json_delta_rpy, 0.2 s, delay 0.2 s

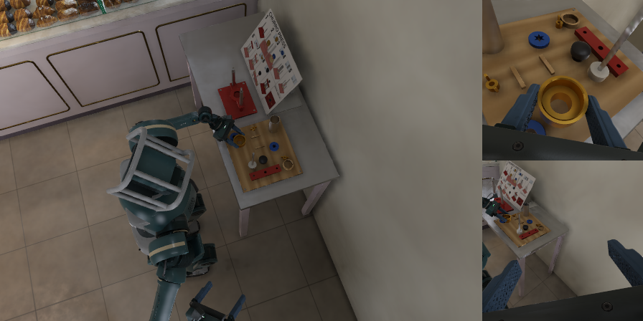R 176 -398 545, 69 60 -40, 72 -55 43, 110. L 401 278 70, 62 -49 -61, -63 -78 -1, 58. Base. Camera 193 -478 1819, 10 35 -93, 97 -26 1

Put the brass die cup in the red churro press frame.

{"left": {"position": {"x": -2.2, "y": 41.8, "z": 7.9}, "rotation": {"roll": 0.0, "pitch": 0.0, "yaw": 7.6}, "grip": 0.44}}
